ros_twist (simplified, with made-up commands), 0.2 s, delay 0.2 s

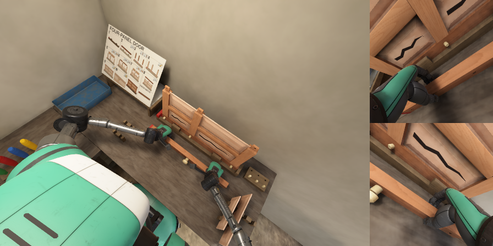R 461 -188 33, 0 0 -100, 100 -1 0, 26, tips 14 23 127, 23 64 124, 6 64 124, -9 40 62, -20 40 55. L 468 130 32, 1 0 -100, -100 1 -1, 26, tips 12 -23 127, 23 -64 124, 6 -64 123, -10 -40 61, -21 -40 55. Base. Camera 139 -117 964, 45 21 -87, 59 -80 12

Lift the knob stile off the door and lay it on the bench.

right_twist: {linear: {x: 0.000, y: 0.000, z: 0.000}, angular: {x: 0.00, y: 0.00, z: 0.00}}
right_gripper: {position: 0.011}
right_thumb: {thumb_x: 0.004, thumb_y: -0.033, thumb_z: 0.003}
right_index: {index_x: 0.004, index_y: 0.013, index_z: 0.006}
right_middle: {middle_x: 0.000, middle_y: 0.019, middle_z: 0.009}
right_ring: {ring_x: 0.000, ring_y: 0.000, ring_z: 0.000}
right_little: {little_x: 0.000, little_y: 0.000, little_z: 0.000}
left_twist: {linear: {x: 0.000, y: 0.000, z: -0.002}, angular: {x: 0.00, y: 0.00, z: 0.00}}
left_gripper: {position: 0.011}
left_thumb: {thumb_x: 0.000, thumb_y: 0.034, thumb_z: 0.004}
left_index: {index_x: 0.001, index_y: -0.014, index_z: 0.005}
left_middle: {middle_x: 0.003, middle_y: -0.014, middle_z: 0.005}
left_ring: {ring_x: 0.000, ring_y: 0.000, ring_z: 0.000}
left_little: {little_x: 0.000, little_y: 0.000, little_z: 0.000}
cmd_vel: {linear: {x: 0.000, y: 0.000}, angular: {z: 0.00}}
